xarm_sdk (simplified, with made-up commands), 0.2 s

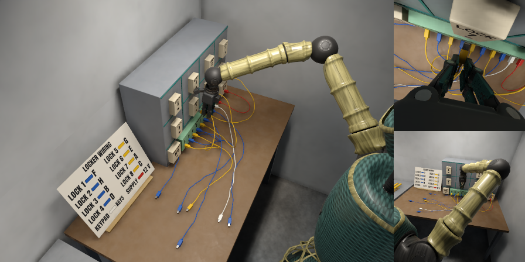R 855 -244 205, 11 1 -99, 6 -100 0, 14. Base. Camera 295 818 1265, 36 -61 -71, -86 -51 0
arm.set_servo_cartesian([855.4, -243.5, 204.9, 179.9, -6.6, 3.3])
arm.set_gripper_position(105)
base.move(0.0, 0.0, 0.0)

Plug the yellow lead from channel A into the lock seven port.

arm.set_servo_cartesian([867.1, -241.9, 204.5, 180.0, -6.7, 3.3])
arm.set_gripper_position(0)
base.move(-0.1, 0.0, 0.0)
